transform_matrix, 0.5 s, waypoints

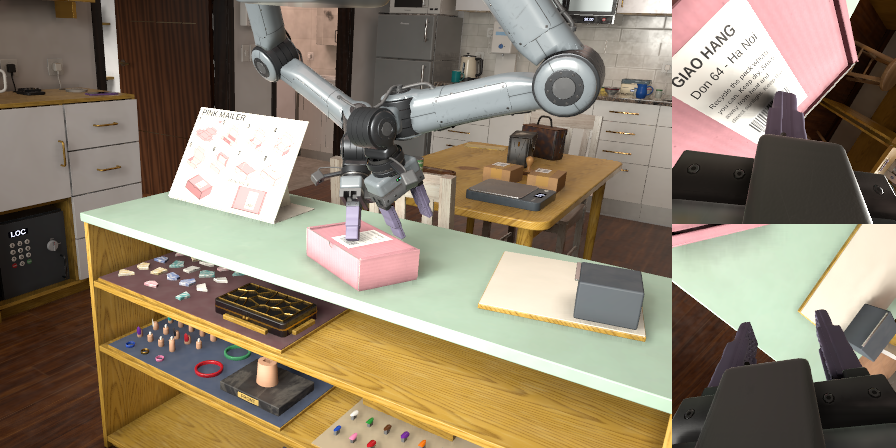R 109 -187 171, 48 -11 -87, 85 -20 49, 60. L 145 3 83, -40 -39 -83, -73 -41 54, 0. Base. Camera -761 -889 509, 66 69 -30, 73 -68 4
right matrix: 0.225 0.846 0.483 0.109 0.974 -0.198 -0.108 -0.187 0.004 0.494 -0.869 0.171; gripper: 0.060
left matrix: 0.555 -0.730 -0.399 0.145 -0.823 -0.414 -0.389 0.003 0.118 0.544 -0.831 0.083; gripper: 0.000
base: 0.000 0.000 0.000

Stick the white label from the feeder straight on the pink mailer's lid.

right matrix: 0.226 0.845 0.485 0.109 0.974 -0.197 -0.111 -0.187 0.002 0.498 -0.867 0.171
left matrix: 0.651 -0.673 -0.350 0.158 -0.753 -0.513 -0.412 0.032 0.098 0.532 -0.841 0.133; gripper: 0.040
